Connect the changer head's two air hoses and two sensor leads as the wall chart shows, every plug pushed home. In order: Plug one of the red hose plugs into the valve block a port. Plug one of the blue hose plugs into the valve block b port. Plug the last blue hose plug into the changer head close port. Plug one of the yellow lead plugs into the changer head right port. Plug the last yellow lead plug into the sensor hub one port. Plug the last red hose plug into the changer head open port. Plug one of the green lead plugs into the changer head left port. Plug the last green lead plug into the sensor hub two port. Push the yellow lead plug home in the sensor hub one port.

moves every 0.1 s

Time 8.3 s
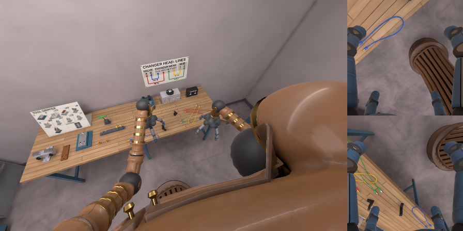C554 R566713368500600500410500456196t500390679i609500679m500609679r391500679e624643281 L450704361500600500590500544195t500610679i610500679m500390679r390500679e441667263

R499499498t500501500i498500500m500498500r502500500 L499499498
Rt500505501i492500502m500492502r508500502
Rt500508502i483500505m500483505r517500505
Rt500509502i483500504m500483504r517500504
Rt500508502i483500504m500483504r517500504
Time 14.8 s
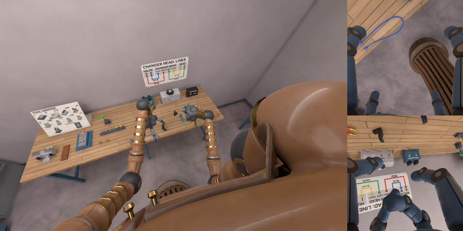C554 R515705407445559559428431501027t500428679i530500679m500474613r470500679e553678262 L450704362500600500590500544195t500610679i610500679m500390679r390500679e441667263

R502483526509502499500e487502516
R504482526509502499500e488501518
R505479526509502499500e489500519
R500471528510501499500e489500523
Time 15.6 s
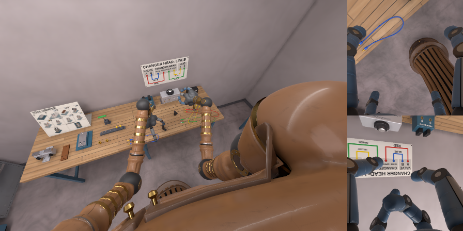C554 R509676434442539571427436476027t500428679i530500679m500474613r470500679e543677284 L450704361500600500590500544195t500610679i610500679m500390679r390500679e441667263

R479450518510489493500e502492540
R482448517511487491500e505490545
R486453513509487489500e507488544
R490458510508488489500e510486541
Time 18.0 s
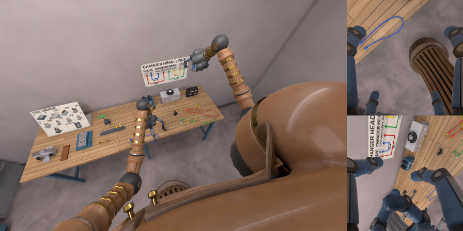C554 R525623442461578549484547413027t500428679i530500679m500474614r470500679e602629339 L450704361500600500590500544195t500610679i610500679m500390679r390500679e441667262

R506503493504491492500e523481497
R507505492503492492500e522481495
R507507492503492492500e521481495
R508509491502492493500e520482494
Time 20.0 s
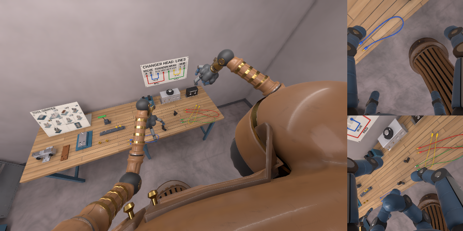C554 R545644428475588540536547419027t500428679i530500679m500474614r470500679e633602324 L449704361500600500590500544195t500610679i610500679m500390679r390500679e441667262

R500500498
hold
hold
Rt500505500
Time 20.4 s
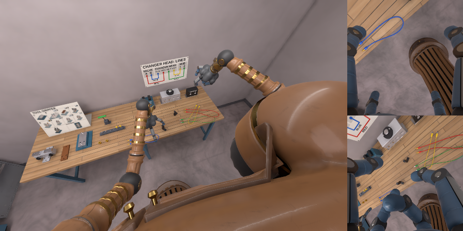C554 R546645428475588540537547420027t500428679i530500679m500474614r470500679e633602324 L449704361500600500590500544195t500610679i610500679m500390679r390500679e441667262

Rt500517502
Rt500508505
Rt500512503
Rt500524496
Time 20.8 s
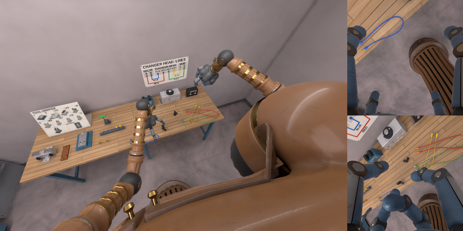C554 R546644428475588540537547420011t500444683i530500679m500474614r470500679e633602324 L449704361500600500590500544195t500610679i610500679m500390679r390500679e441667262

Rt500531491
Rt500528490
Rt500522491
Rt500519492
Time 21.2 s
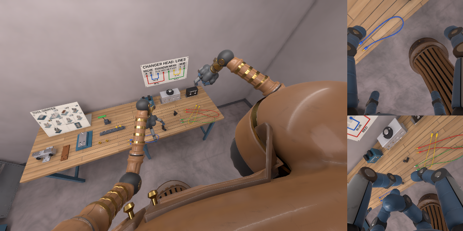C554 R546644428475588540537547420000t500481671i530500679m500474614r470500679e633602324 L449704361500600500590500544195t500610679i610500679m500390679r390500679e441667262

Rt500518492
Rt500517492
Rt500516491
Rt500516490
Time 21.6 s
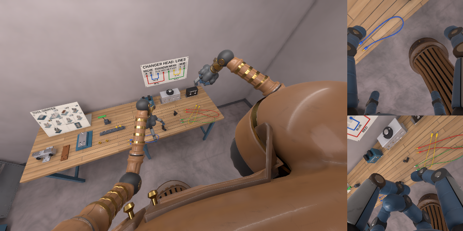C554 R546644428475588540537547420000t500503660i530500679m500474614r470500679e633602324 L449704361500600500590500544195t500610679i610500679m500390679r390500679e441667262

Rt500515489 Li506500498r494500498
Rt500514489 Li516500493r484500493
Rt500514487 Li525500487r475500487
Rt500515479 Li527500483r473500483
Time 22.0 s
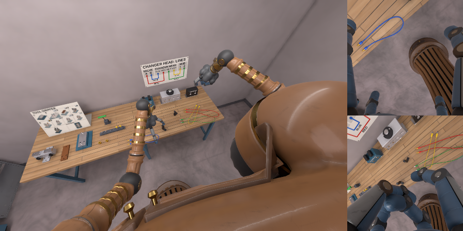C554 R546644428475588540537547420000t500517649i530500679m500476614r470500679e633602324 L449704361500600500590500544195t500610679i630500669m500390679r370500669e441667262

Rt500516480 Li519500487r481500487
Rt500515481 Li511500491r489500491
Rt500515480 Li505500496r495500496
Rt500514481
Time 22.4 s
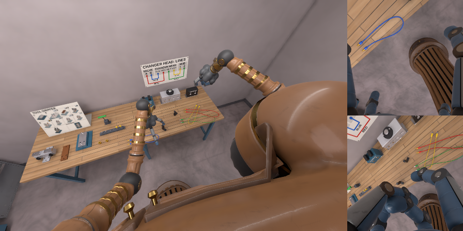C554 R546644428475588540537547420000t500520646i530500679m500478613r470500679e633602324 L449704361500600500590500544195t500610679i644500660m500390679r356500660e441667262

L500499498500501500500t500497500m500503500
L502497501500505500500t500492500m500509500
Rt500514481 L505495504500509500500t500488500m500512500
L509493507500513500500t500490500m500511500
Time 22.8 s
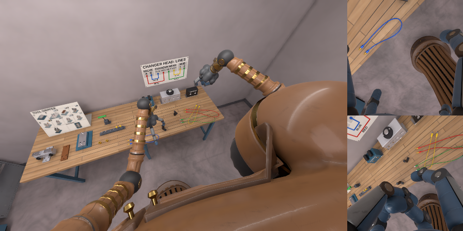C554 R546644428475588540537547420000t500520648i530500679m500478613r470500679e633602324 L451703363500600499594500534178t500599679i645500658m500401679r355500658e441667264

Rt500514480 L511491509501516500500t500493500m500511500
Rt500514479 L511491509501518500500t500495500m500511500
Rt500514478 L511490510500518499500t500495500m500511500e497491517
Rt500514477m500497501 L512490510500518499500t500494500m500511500e489490519
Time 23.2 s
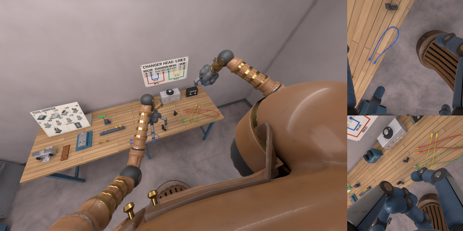C554 R545644428475588540537547420000t500520649i530500679m500477612r470500679e632602324 L457699368500600500600500507157t500591679i645500658m500415679r355500658e441664269

Rt500514475m500497501 L511490509500518500500t500492500m500511500e487489519
L510491509500518500500t500492500m500511500e492489518
Rt500514480 L511490510500518499500t500492500m500512500
L512490509500518499500t500492500m500512500
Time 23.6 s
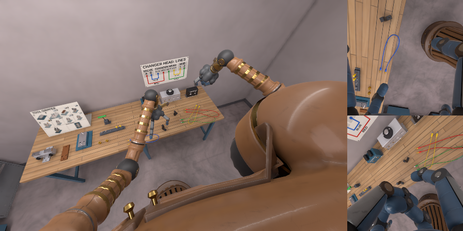C554 R546644428475588540537547420000t500520646i530500679m500478612r470500679e633602324 L462695373500600499598500478132t500581679i645500658m500429679r355500658e437659276

L512490509501518499500t500492500m500512500
L512491509501518499500t500492500m500512500
L511490510500517500500t500492500m500512500
Rt500514478 L511490510500517500500t500490500m500512500
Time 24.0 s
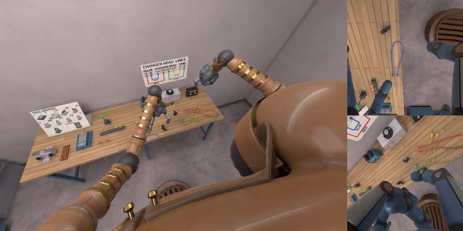C554 R545644428475588540537547420000t500520648i530500679m500477612r470500679e633602324 L468691378500600499588500452107t500570679i645500658m500444679r355500658e437655283

Rt500514477 L512490509501518499500t500489500m500513500
Rt500514476m500497501 L512490509501518499500t500488500m500513495
L511491509500518500500t500488499m500513489
Rt500514481 L511490510500518500500t500487499m500511486
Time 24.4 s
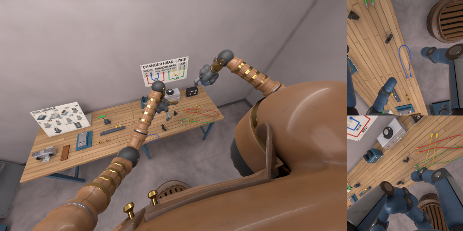C554 R545644428475588540537547420000t500520645i530500679m500478612r470500679e633602324 L473687383500600500570500429074t500555679i645500658m500461671r355500658e438650289

Rt500514481 L512490509500518499500t500488497m500511489
L511490509500518499500t500489494m500511494
L511490509501518500500t500490492m500511498
L512490509501518500500t500490489m500506499
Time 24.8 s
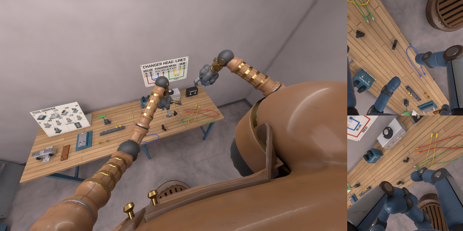C554 R545644428475588540537547420000t500520647i530500679m500478612r470500679e633602324 L478683388500600500547500412046t500539671i645500658m500474663r355500658e439644294

Rt500514478 L512490510500518499500t500488490m500505500
Rt500514477 L511490509500517499500t500490494m500504500
Rt500514476 L511490509501517500500t500493498m500503500
L510491508501516500500t500495500
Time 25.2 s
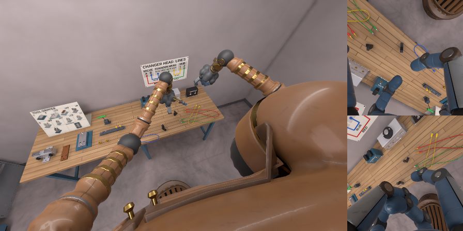C554 R545644428475588540537547420000t500520645i530500679m500478612r470500679e633602324 L484679393500600500521500402030t500527663i645500658m500478663r355500658e441637300

Rt500514481 L509493506500513499500t500496500
Rt500514481 L506494504500510499500t500495499
L504495503500508500500t500497498m500503498
Lt500498500m500500501
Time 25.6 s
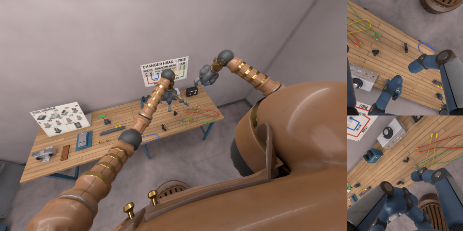C554 R545644427475588540537547420000t500520647i530500679m500478612r470500679e633602324 L487677396500600499506499400023t500522662i645500658m500479662r355500658e442632304

L500498498m500499500
Rt500514478
Rt500514477
Rt500514476
hold
Rt500514481 L499499497
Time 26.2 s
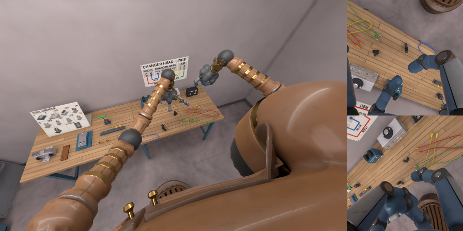C554 R545644428475588540537547420000t500520645i530500679m500478612r470500679e633602324 L487677395500600499507499400024t500522663i645500658m500478662r355500658e442632304

Rt500514481
L499498497
hold
L499499497
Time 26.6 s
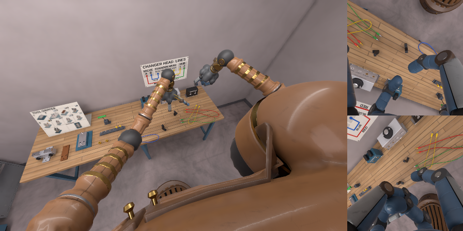C554 R545644427475588540537547420000t500520647i530500679m500478611r470500679e633602324 L487677395500600499507499400024t500522663i645500658m500478662r355500658e442633304

Rt500514478
Rt500511486
Rt500514476
Rt500514477
Rt500514481
Rt500514481
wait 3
Rt500514478
Rt500514477
Rt500514476
hold
Rt500514481
Rt500513481
Le510499499
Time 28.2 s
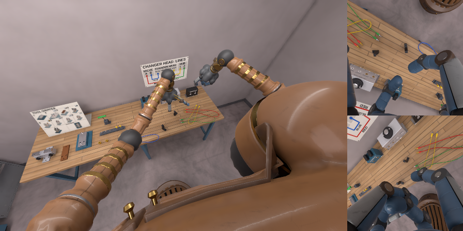C554 R545644427475588540537547420000t500520646i530500679m500478611r470500679e633602324 L487677395500600499507499400024t500522663i645500658m500478662r355500658e442633304

Rt500514480 Le519502496
Rt500514479 Le521502496
Le521500497
Rt500514477 Le521499496
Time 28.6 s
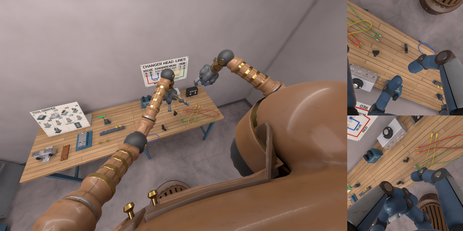C554 R545644427475588540537547420000t500520648i530500679m500477611r470500679e633602324 L487677395501600499507499400024t500522663i645500658m500478662r355500658e450635301

Rt500514476 Le521498496
Le520497497
Rt500514481 Le520497497
Rt500513481 Le521496497
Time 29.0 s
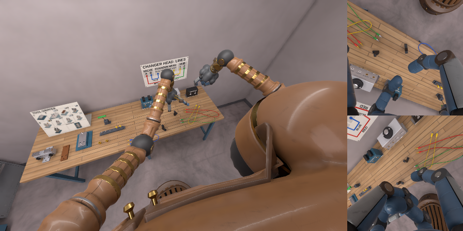C554 R545644428475588540537547420000t500521645i530500679m500478611r470500679e632602324 L486677395501600499507499400024t500522663i645500658m500478662r355500658e458636298

Le521495498
Le520494498
Rt500514479 Le520493498
Rt500514478 Le520492498
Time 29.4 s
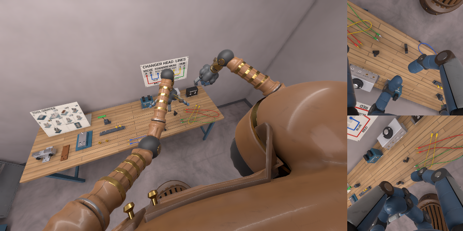C554 R545644428475588540537547420000t500520647i530500679m500477611r470500679e632602324 L486677395501600499507499400024t500522663i645500658m500478662r355500658e467635296

Rt500514477 Le520491498
Rt500514476 Le520490499
Le520489499
Rt500514481 Le519488499
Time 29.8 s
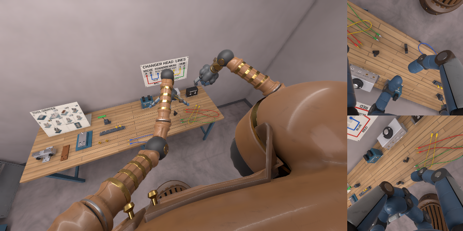C554 R545644428475588540537547420000t500521644i530500679m500478611r470500679e632602324 L486677395501600499507499400024t500522663i645500658m500478662r355500658e476633294

Rt500513481 Le519488499
Le519487500
Rt500514480 Le519485500
Rt500514479 Le518484500
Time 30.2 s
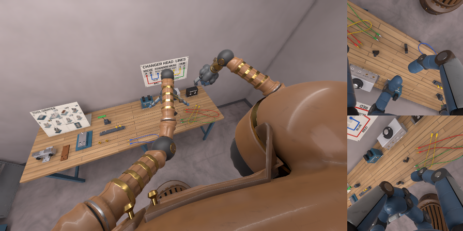C554 R545644428475588540537547420000t500520646i530500679m500478611r470500679e632602324 L486677395501600499507499400024t500522663i645500658m500478662r355500658e484629293

Le518483501
Rt500514477 Le517483501
Rt500514476 Le517481501
Le516480502
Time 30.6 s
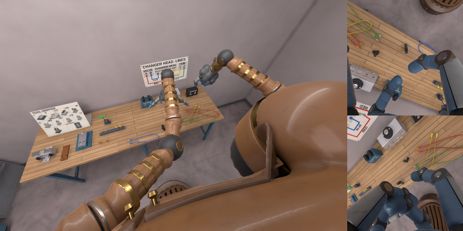C554 R545644428475588540537547420000t500521645i530500679m500478611r470500679e632602324 L486677395501600499507499400024t500522663i645500658m500478662r355500658e492622292

Rt500513481 Le515479502
Rt500513481m500497501 Le514478503
Le513477503
Le512477504
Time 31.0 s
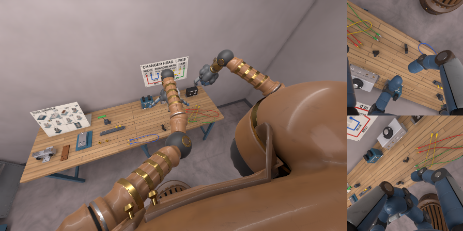C554 R545644428475588540537547420000t500521646i530500679m500478611r470500679e632602324 L486677395501600499507499400024t500522663i645500658m500478662r355500658e500614291

Le511476504
Rt500514478 Le510474505
Rt500514477 Le508474505
Rt500514476 Le506475506
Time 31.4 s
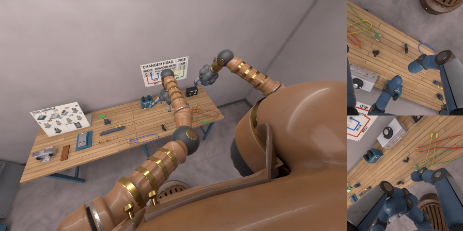C554 R545644428475588540537547420000t500520646i530500679m500477610r470500679e632602324 L486677395501600499507499400024t500522663i645500658m500478662r355500658e505604292

Le504478506
Rt500513481
Rt500513481 L499499498
hold
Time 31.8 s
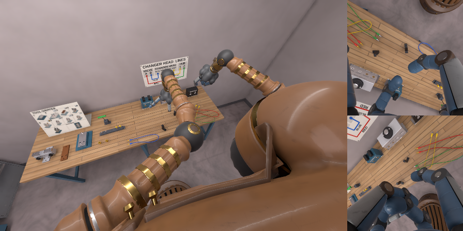C554 R545644428475588540537547420000t500521645i530500679m500478611r470500679e632602324 L486677395500600499507499400024t500522663i645500658m500478662r355500658e507598293

hold
hold
Rt500514478 B502498500
Rt500514477 B507494498
Rt500514476 B514489497
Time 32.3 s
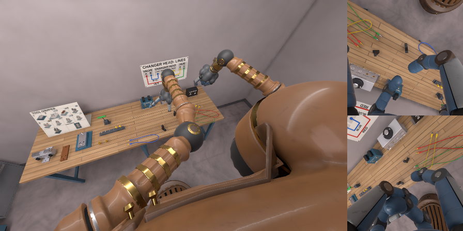C554 R545644428475588540537547420000t500520646i530500679m500477610r470500679e633602326 L486677396500600500507500400024t500522663i645500658m500478662r355500658e508598294

Rt500514477 B521484495
Rt500513481 B526479494
Rt500513481 B531474493
B536470492
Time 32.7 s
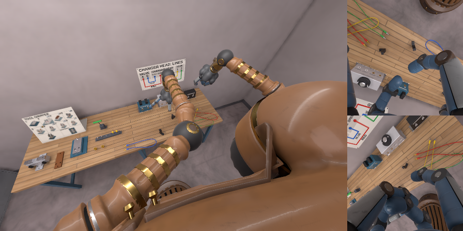C554 R545644429475588540537547420000t500521645i530500679m500478611r470500679e632602326 L486677396500600499507499400024t500522663i645500658m500478662r355500658e507598294

B540468491
B542466491
Rt500514478 B544464490
Rt500514477 B545463490
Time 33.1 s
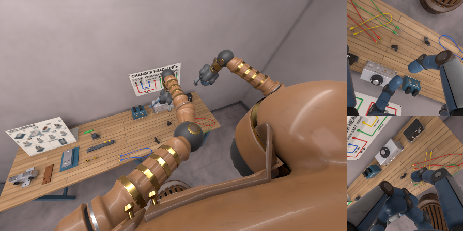C554 R545644428475588540537547420000t500520646i530500679m500477610r470500679e632602324 L486677395500600499507499400024t500522663i645500658m500478662r355500658e507598293

Rt500514476 B545464490
Rt500514477 B543465490
Rt500513481 B541466490
Rt500513481 B539468491
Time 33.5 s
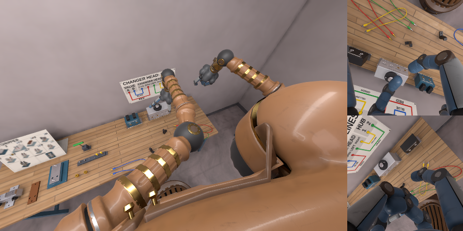C554 R545645427475588540537547420000t500521644i530500679m500478611r470500679e632602323 L486677395500600499507499400024t500522663i645500658m500478662r355500658e508598292

B535471492
B530475493
B525480494
Rt500513478 B520485496
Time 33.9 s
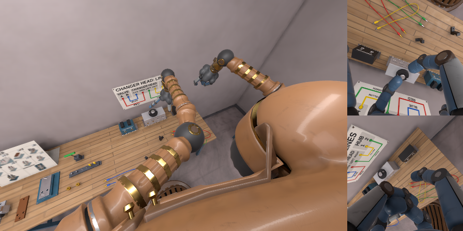C554 R545645427475588540537547419000t500521646i530500679m500477610r470500679e632602322 L486677394500600499507499400024t500522663i645500658m500478662r355500658e507598291

Rt500514477 B513490497
Rt500514476 B506495499
hold
Rt500513481
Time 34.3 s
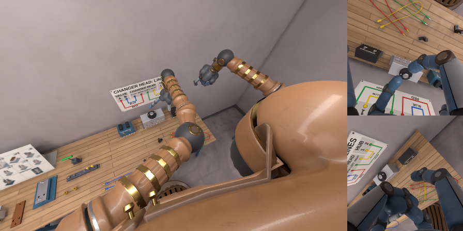C554 R545644426475588540537547420000t500521643i530500679m500478610r470500679e632602322 L486677394500600499507499400024t500522663i645500658m500478662r355500658e508598291

Rt500513481
hold
hold
hold
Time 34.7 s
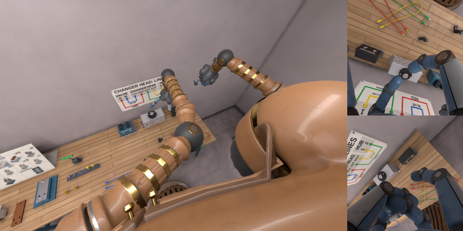C554 R545644428475588540537547420000t500521645i530500679m500478610r470500679e632602325 L486677395500600499507499400024t500522663i645500658m500478662r355500658e507598293

Rt500513479
Rt500514477
Rt500514476
hold
